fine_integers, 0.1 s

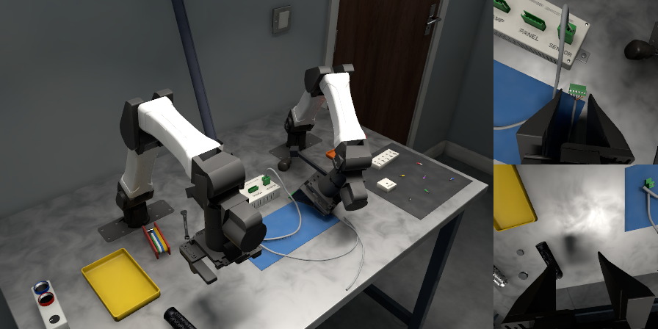R 398 -296 119, -4 0 -100, 3 100 0, 75. L 271 96 26, -53 -13 -84, -26 97 1, 46. Camera 945 -646 790, -64 53 -56, 63 77 0
39765,-29607,11865,-479,-31042,-41,7500,27063,9634,2636,3341,-25496,885,4637

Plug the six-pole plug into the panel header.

39758,-29603,11862,-475,-31040,-40,7500,27038,9572,2380,3341,-25496,885,4637
